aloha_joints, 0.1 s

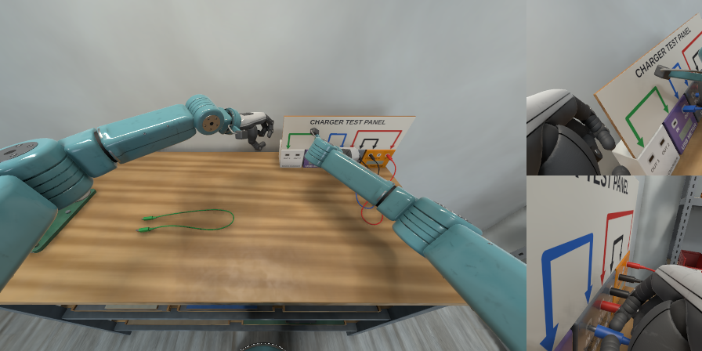R joints 70 19 -60 66 -3 -97 134, 700 -295 57, 60 -17 -78, -5 -98 17, 0, tips 18 35 106, 19 55 108, 7 45 63. L joints 94 25 -83 80 73 -35 31, 651 -12 168, 15 -41 -90, -79 50 -36, 11, tips 17 -28 107, 18 -65 108, 6 -44 74. Torso joints 262. Base. Head 0 43. Camera 169 0 471, 73 0 -68, 0 -100 0
[1.649, 0.432, -1.456, 1.390, 1.267, -0.607, 0.538, 0.12, 0.017, -0.028, 0.107, 0.018, -0.065, 0.108, 0.006, -0.044, 0.074, 1.215, 0.326, -1.043, 1.146, -0.049, -1.699, 2.337, 0.01, 0.018, 0.035, 0.106, 0.019, 0.055, 0.108, 0.007, 0.045, 0.063, 0.262, 0.000, 0.000, 0.000, 0.000, 0.750]

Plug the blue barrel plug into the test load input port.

[1.648, 0.431, -1.455, 1.389, 1.268, -0.606, 0.536, 0.12, 0.017, -0.028, 0.107, 0.017, -0.065, 0.108, 0.006, -0.044, 0.074, 1.212, 0.330, -1.042, 1.156, -0.050, -1.703, 2.337, 0.01, 0.020, 0.043, 0.102, 0.021, 0.047, 0.103, 0.007, 0.045, 0.063, 0.262, 0.000, 0.000, 0.000, 0.001, 0.750]
